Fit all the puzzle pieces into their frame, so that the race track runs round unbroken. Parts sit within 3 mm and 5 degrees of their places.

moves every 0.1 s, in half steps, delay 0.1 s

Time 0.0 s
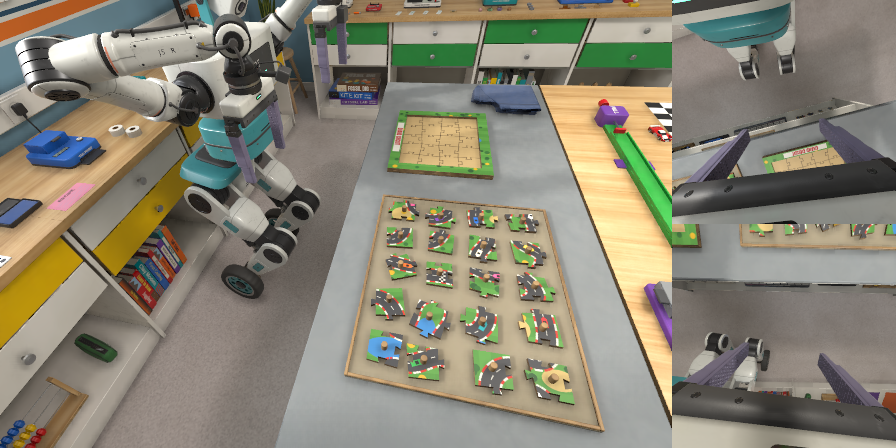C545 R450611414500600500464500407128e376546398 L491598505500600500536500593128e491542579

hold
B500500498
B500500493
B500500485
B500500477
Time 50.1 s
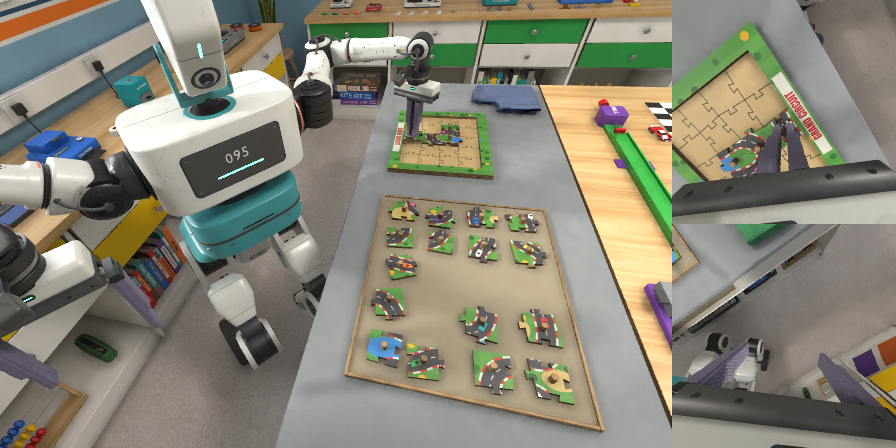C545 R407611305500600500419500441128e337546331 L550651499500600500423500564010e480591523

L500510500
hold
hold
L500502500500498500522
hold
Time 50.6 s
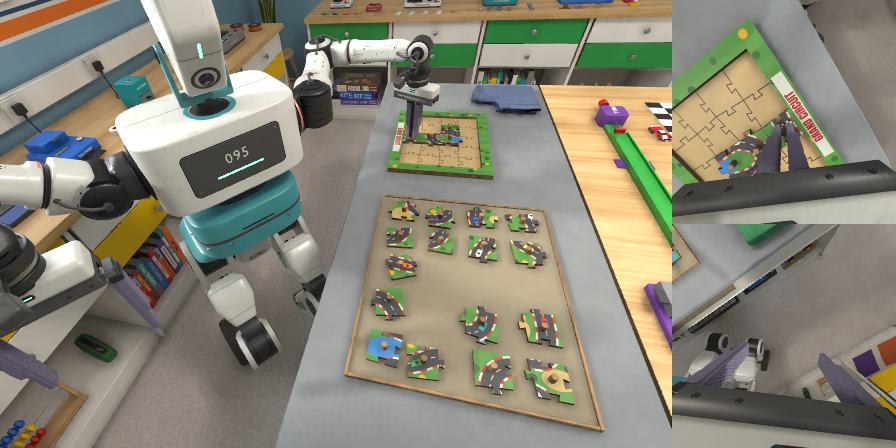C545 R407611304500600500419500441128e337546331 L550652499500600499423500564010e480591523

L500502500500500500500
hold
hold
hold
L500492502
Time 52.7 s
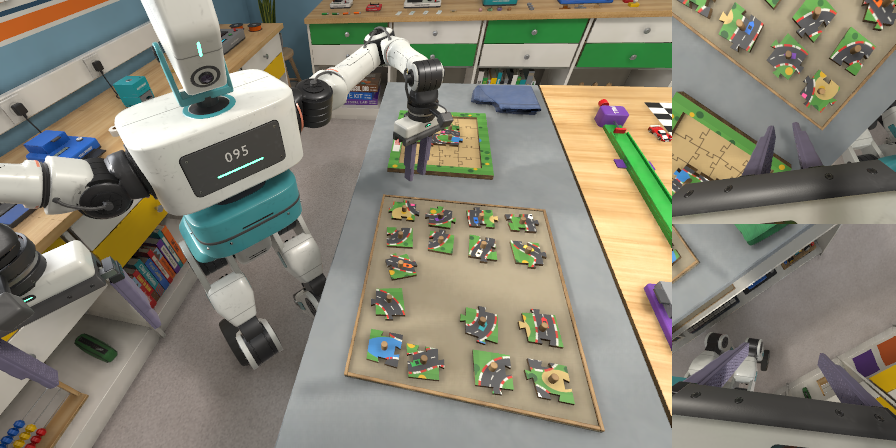C545 R407611305500600500419500441128e337545331 L541644435500600501415501447032e525584507

L467506417500446500500
L470508435498458500500
L476510456498472500500
L483510474498482500500
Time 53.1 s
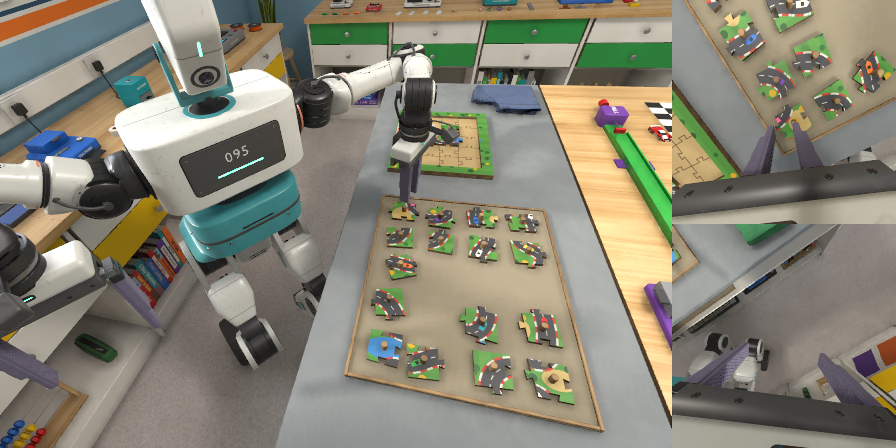C545 R407611304500600500419500441128e337545331 L533645415500600501445501417032e542590489

L492508487498490500500
hold
L500500498
L500500498500500502500
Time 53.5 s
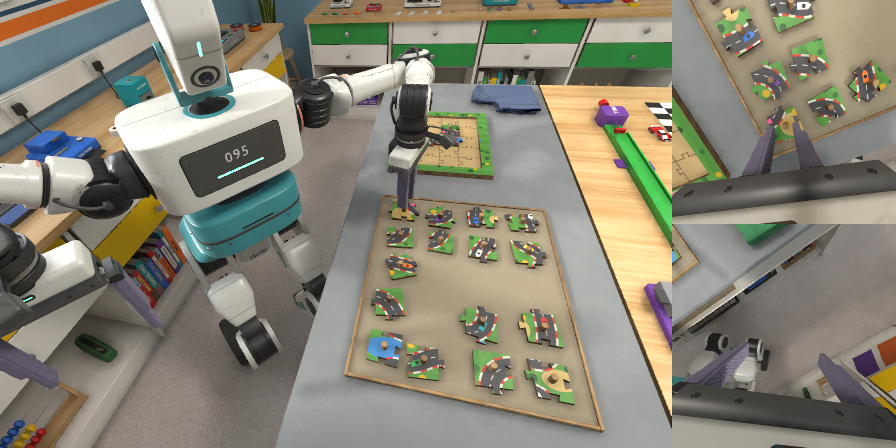C545 R407611305500600500419500441128e337545331 L532646412500600500450500413032e545592485

L500500500
hold
hold
hold
L498518498500500498500
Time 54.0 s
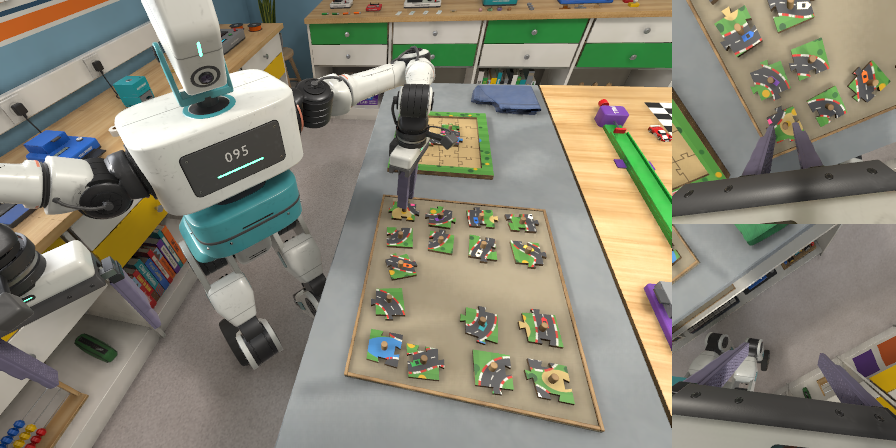C545 R407611305500600500419500441128e337545331 L532646412500600500450500413032e545592485

L499532496
L498530498
L500520500500500500468
L500510500
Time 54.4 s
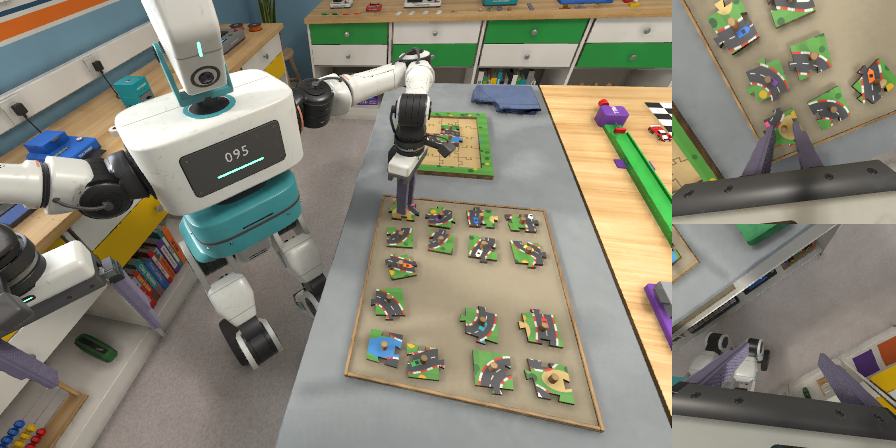C545 R407611304500600500419500441128e337545331 L532651412500600500450501413032e545592485

hold
hold
hold
hold
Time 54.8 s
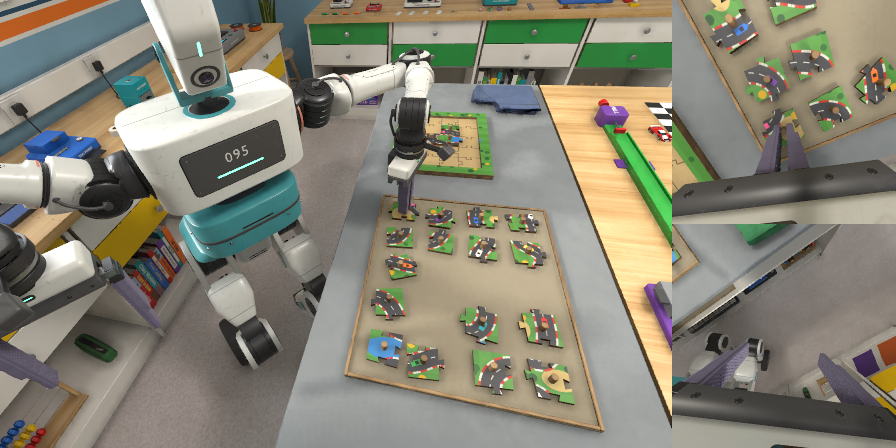C545 R407611305500600500419500441128e336545331 L532653412500600500450500413010e545592485

L500498500
L500486500
L502472502
L507466509500504500500
L513466520500510500500
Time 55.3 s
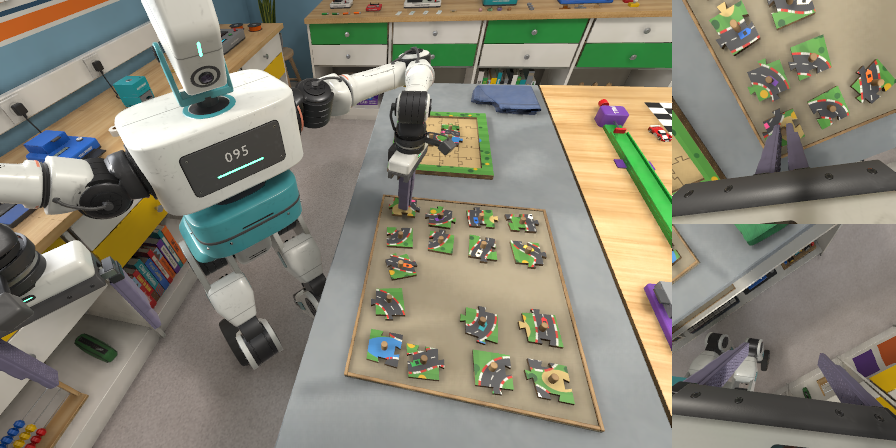C545 R407611304500600500419500441128e337545331 L532649412501600500450500413010e545592485

L525470540500520500500
L536476563500530500500e451482564
L543484585500540500500e426478583
L549492599500546500500
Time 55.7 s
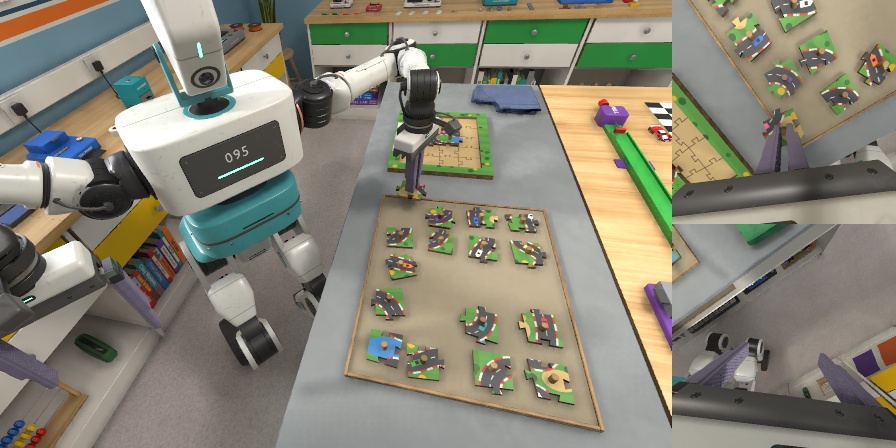C545 R407612304500600500419500442128e337546331 L538643423500600500435500424010e538588495

L550496608502550500500
L548498609502550498500
L546500609500550498500e417496545
L544500609500552498500e427502534
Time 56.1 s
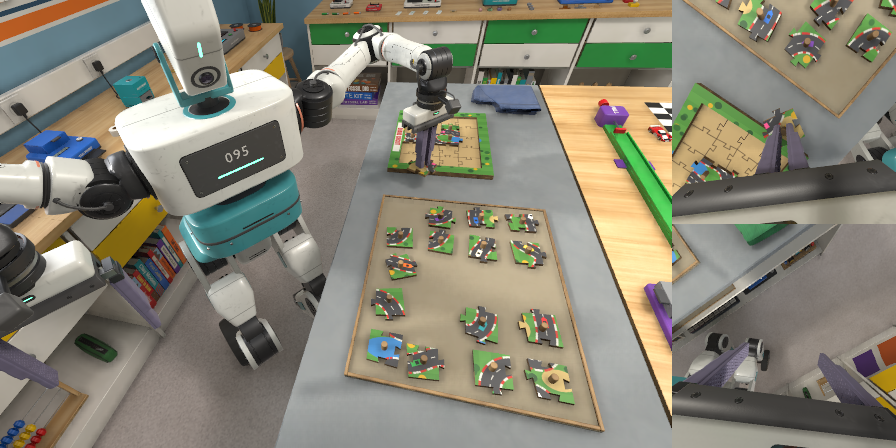C545 R407611304500600500419500441128e337546331 L548642444500600500414500449010e517583512

L542500611502552498500e438504526
L541500613502552498500e449508519
L539500612502550500500
L537500612502550500500
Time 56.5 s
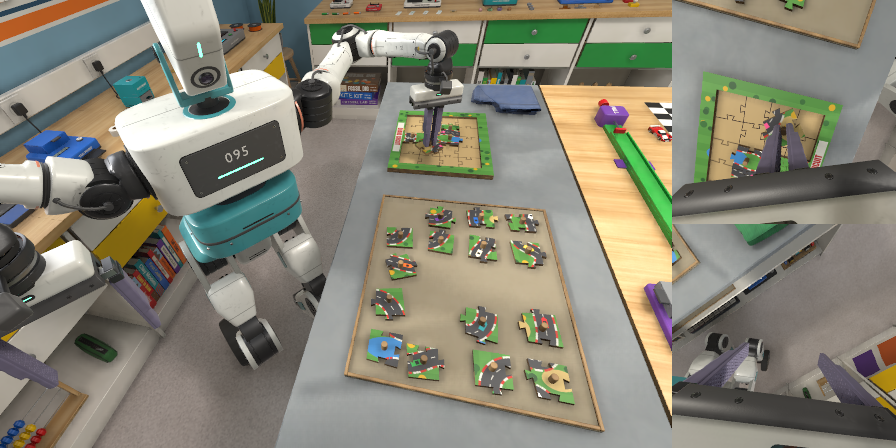C545 R407611305500600500419500441128e337546331 L559642472500600499400500490010e502585519

L535500614502552498500
L531500611502550498500e481510506
L527504600502544498500
L523508584502538498500
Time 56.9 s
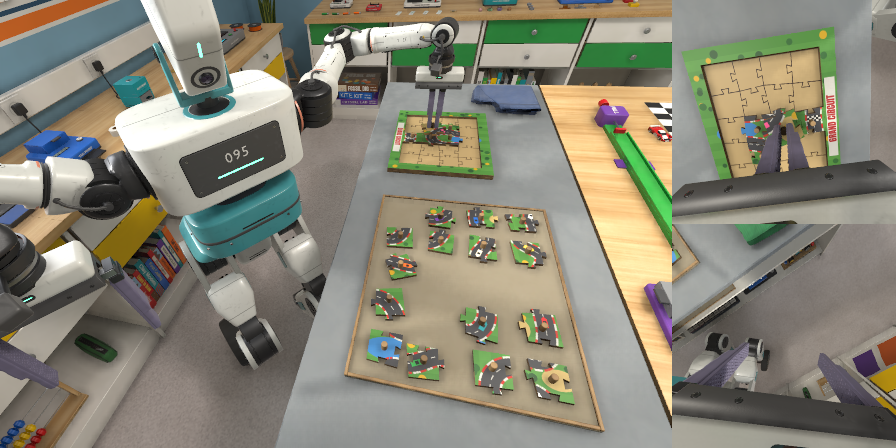C545 R407611305500600500419500442128e337546331 L566642497500600498404500527010e495586521

L516512563502530498500
L510520542502520500500
L507524523502512500500
L505522509
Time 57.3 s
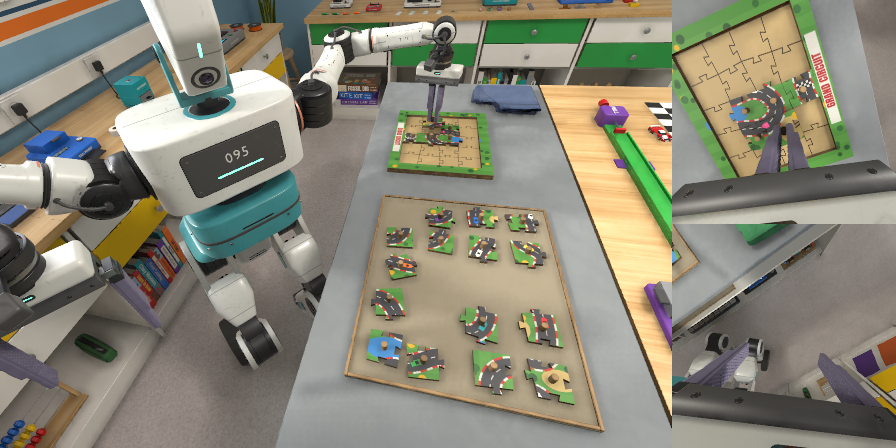C545 R407611305500600500419500441128e337546331 L568645509500600499410501544010e495587521

L502516502
L500512500
L500506498
hold
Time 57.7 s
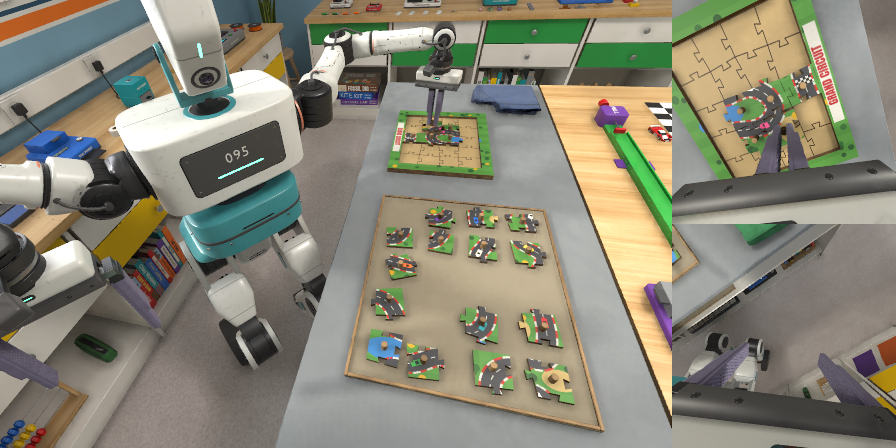C545 R407611305500600500419500441128e337546331 L569649510500600500411500546010e495588521

hold
L500500500
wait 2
L500500500500498500500
L500502500500494500500
L500506500
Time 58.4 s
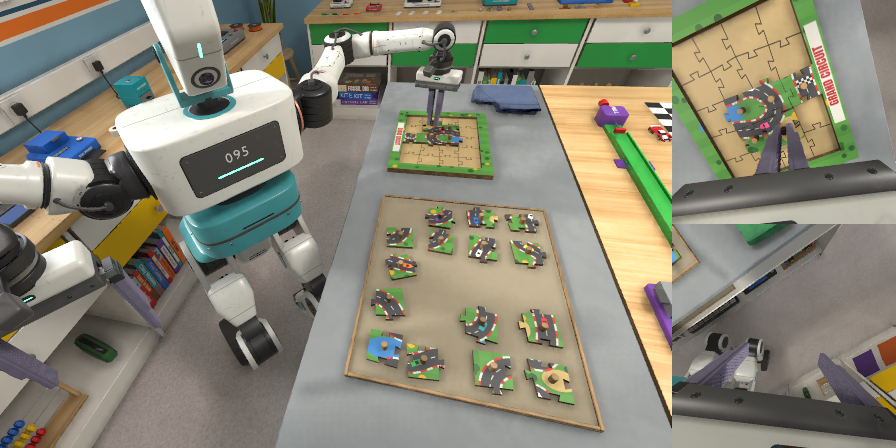C545 R407611305500600500419500441128e337546331 L569649510500600499411500545010e495588521

L500510500
L500514500
L500514500e496514501
L500510500e496512501
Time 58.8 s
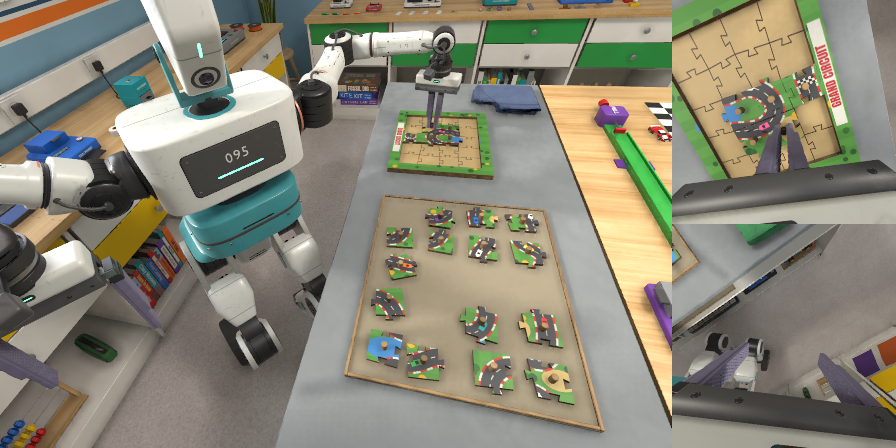C545 R407611304500600500419500441128e337546331 L569652510500600500410500544010e495588521

hold
hold
hold
L500504502500500500522
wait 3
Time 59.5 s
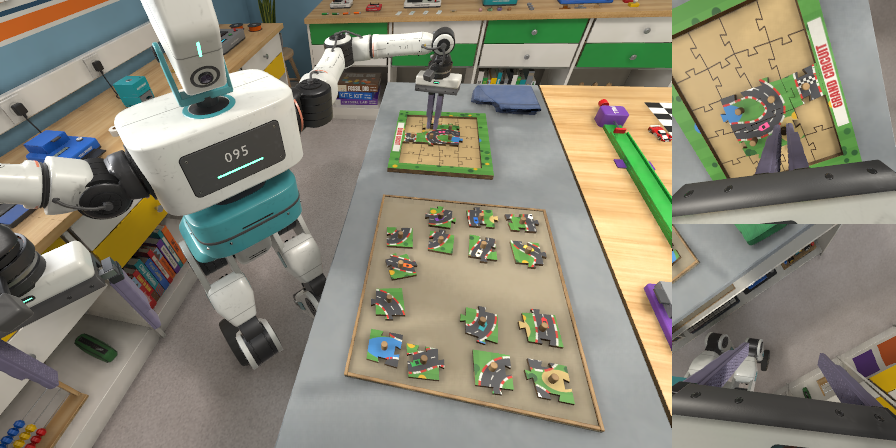C545 R407612304500600500419500441128e336545331 L569652510500600499410500544010e495589521

hold
L500500500
L500496498
L500486500
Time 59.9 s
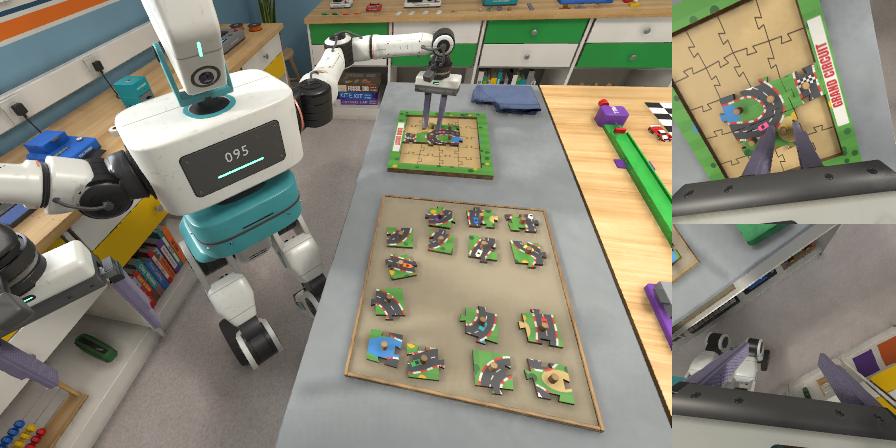C545 R407611305500600500419500441128e337545331 L569653510500600499410500544032e495590521

L500474498502500500500
L498472484
L497474465
L494478439
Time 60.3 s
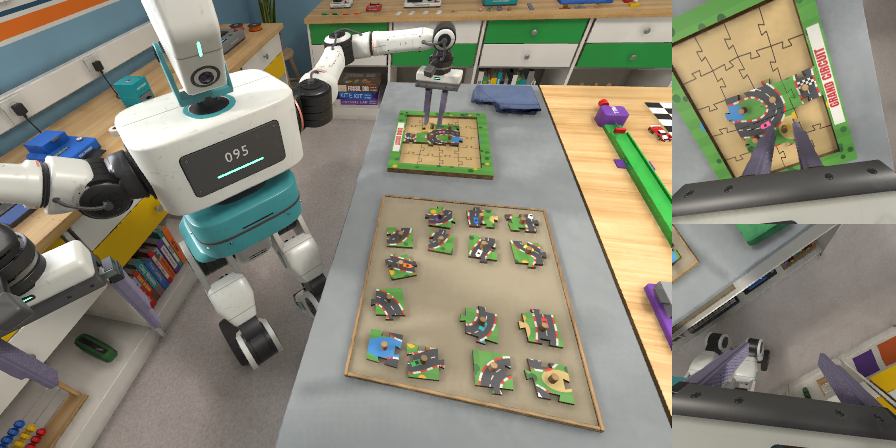C545 R407611305500600500419500441128e337545331 L569649509500600500410500544032e495588521

L492484412
L488488391e529502492
L486492379e536506491
L483496375e549504484
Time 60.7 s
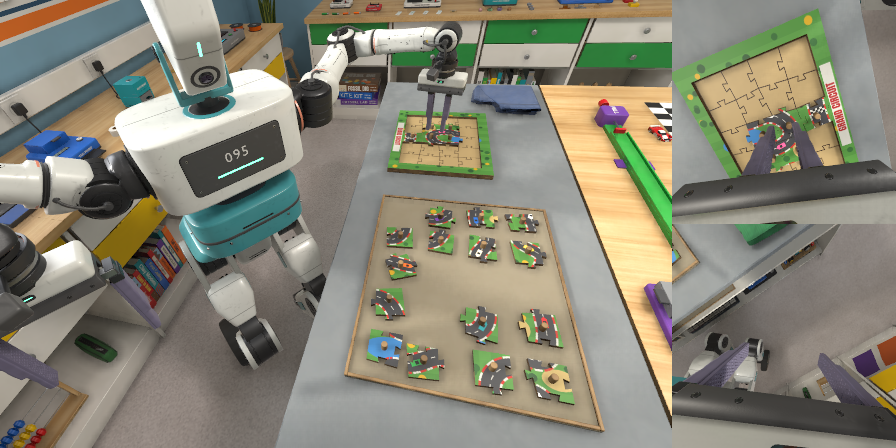C545 R407611305500600500419500442128e337546331 L567644490500600501410500544032e499587520

L481500374
L481502374
L479500374
L477500374
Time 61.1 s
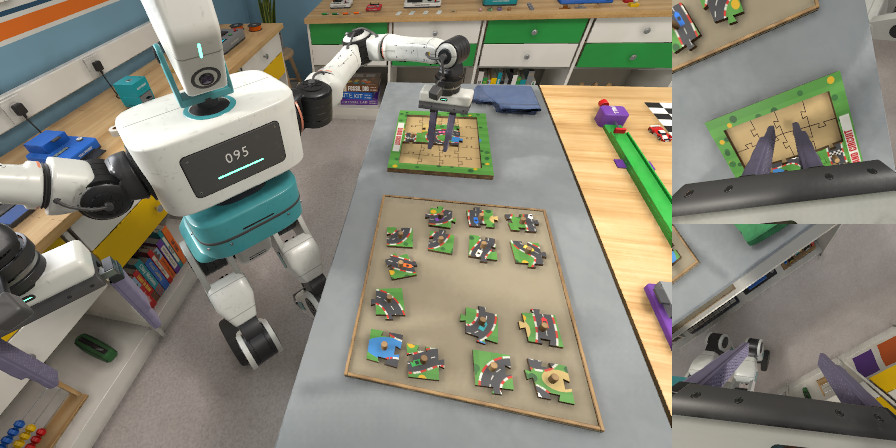C545 R407611305500600500419500441128e337546331 L563644462501600501410500544032e511586515

L474500375
L472500377
L472500377
L468500377
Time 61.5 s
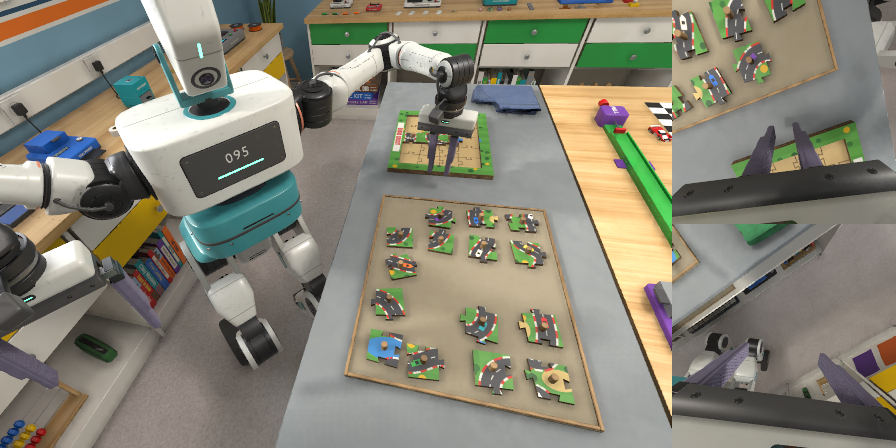C545 R407611305500600500419500441128e337546331 L558644438500600501410500544032e530588503

L466500378
L462500378
L460500380e559518381
L458500379e545510375
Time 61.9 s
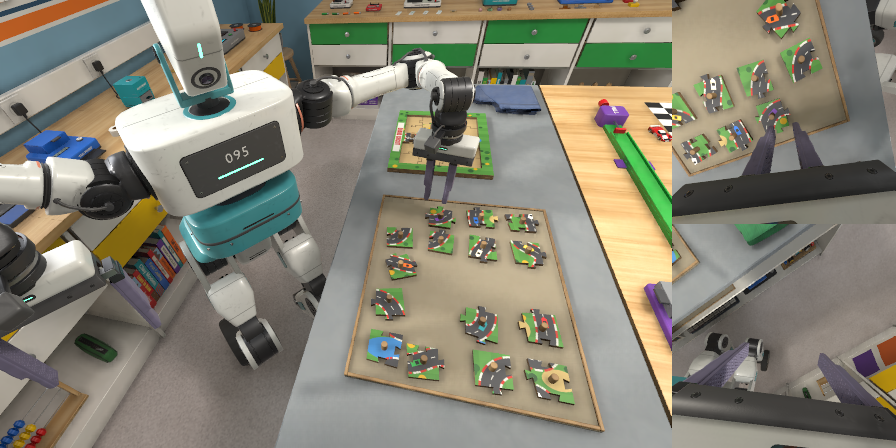C545 R407611305500600500419500441128e337546331 L550644410500600501410500544032e548593479

L456500381e532508371
L453500383e519508371
L451502382e507506374
L449500382e497488376
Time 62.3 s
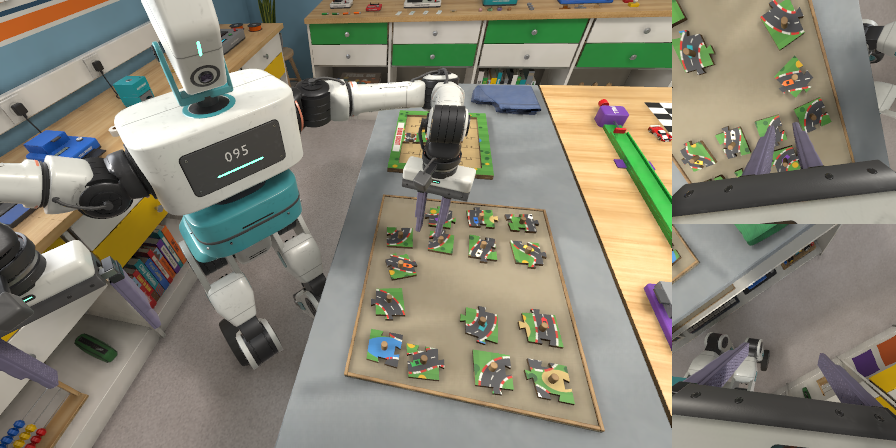C545 R407611305500600500419500441128e337545331 L539644380500600501410500544032e555595450

L447500382e486478381
L447498384
L445500386
L443502385
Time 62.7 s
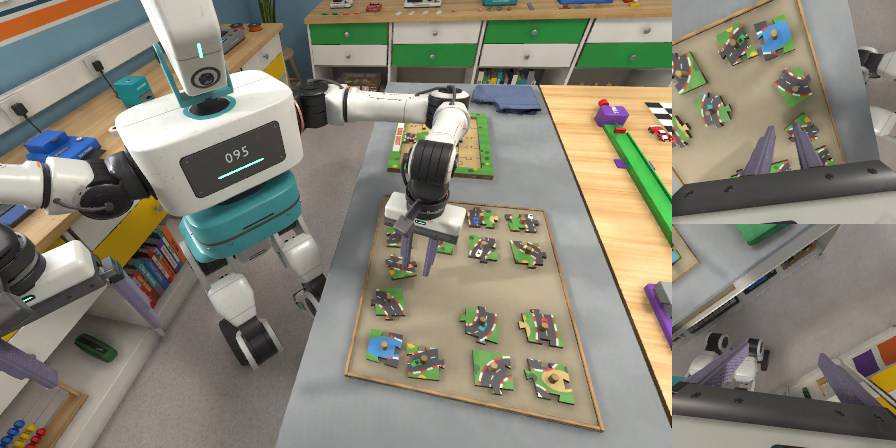C545 R407611304500600500419500441128e337546331 L528644354500600501410500544032e552593422

L443500387
L449504402
L456508419
L468510441
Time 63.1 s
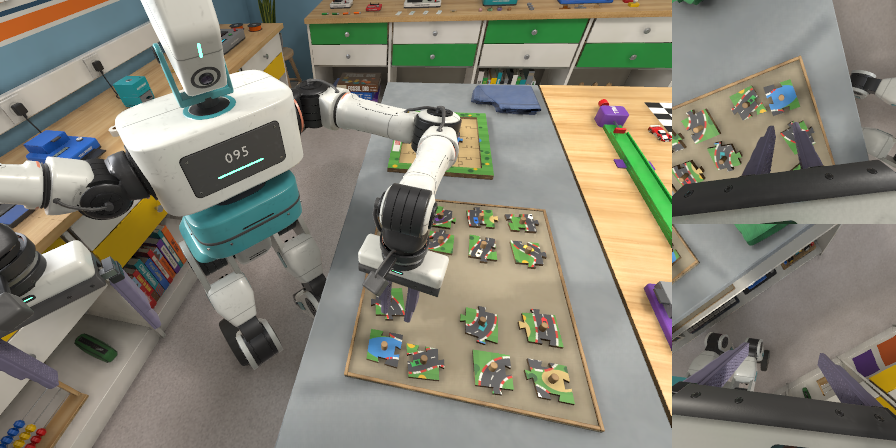C545 R407611304500600500419500441128e337546331 L515644330500600502410500544032e540591399

L479510459
L491508477
L495506489
hold
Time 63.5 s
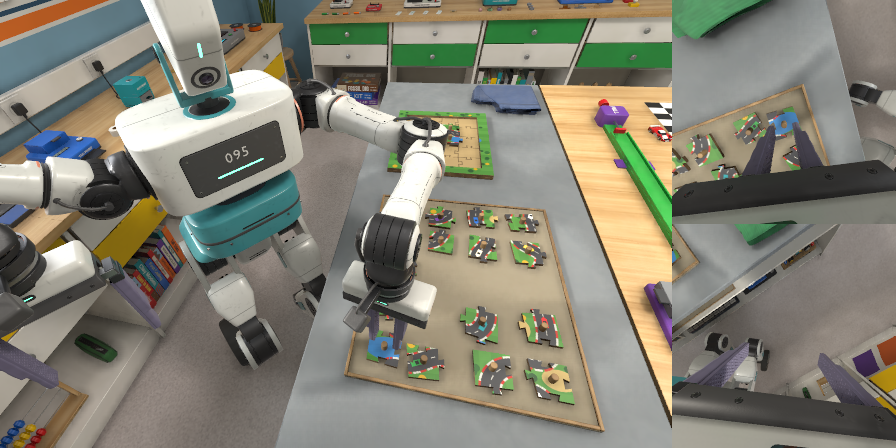C545 R407611304500600500419500441128e337546331 L510646320500600501410500544032e533591390

hold
hold
L500518498
L499534496498500502500
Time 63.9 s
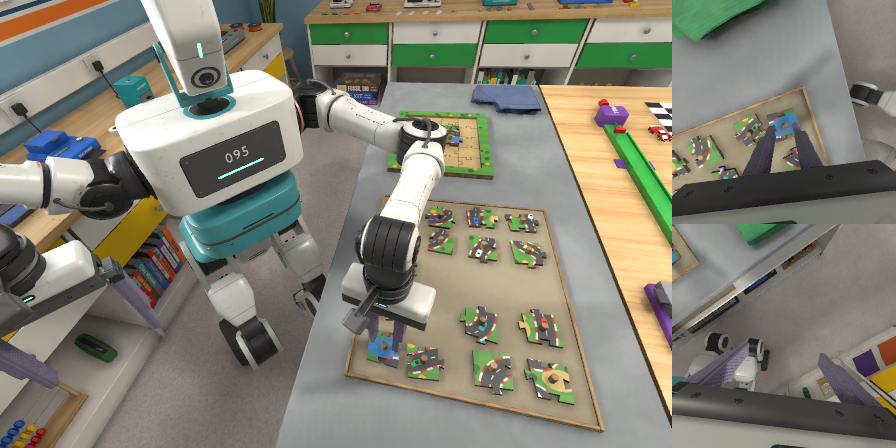C545 R407611305500600500419500441128e337546331 L509646320500600500410500544032e532591390

L499532496
L500520498500500500468
hold
L500502500
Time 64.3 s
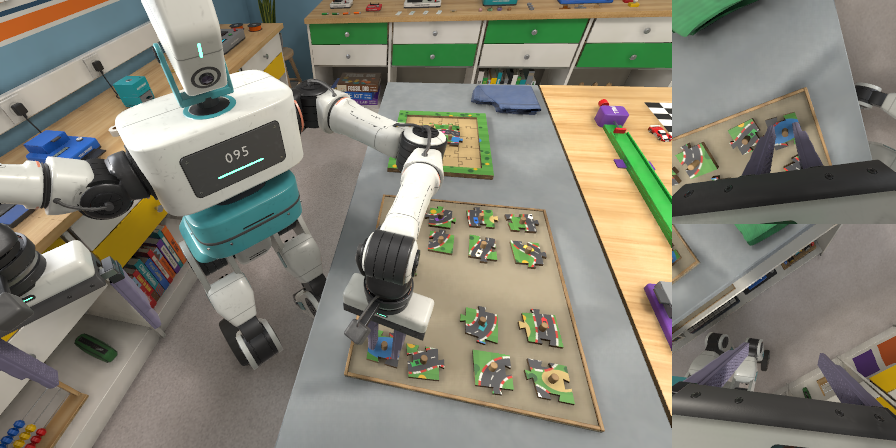C545 R407611305500600500419500441128e337546331 L509653319500600500410500544032e533595390

hold
hold
hold
L500498500
